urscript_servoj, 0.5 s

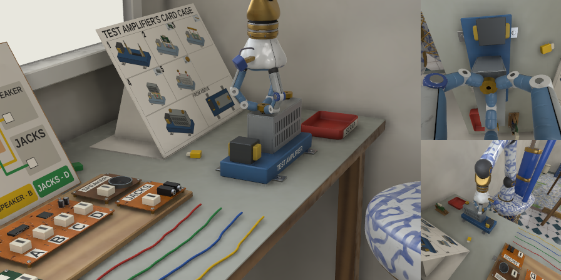R joints 7 15 29 105 -8 62 40, 454 127 113, 0 0 -100, 97 -26 1, 18, tips 0 -21 132, 12 9 132, -13 8 132. Torso joints 407. Camera -461 1105 503, 70 -64 -32, -68 -73 -2
servoj([0.1256, 0.2566, 0.5135, 1.8403, -0.1479, 1.0784, 0.7029])
rq_move(223)
set_thumb([0.000, -0.021, 0.132])
set_index([0.012, 0.009, 0.132])
set_middle([-0.013, 0.008, 0.132])
set_torso([0.407])

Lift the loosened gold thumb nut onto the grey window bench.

servoj([0.2675, 0.2801, 0.6937, 1.8407, -0.2040, 1.0861, -0.3447])
rq_move(250)
set_thumb([0.000, -0.013, 0.128])
set_index([0.003, 0.000, 0.126])
set_middle([-0.004, 0.002, 0.125])
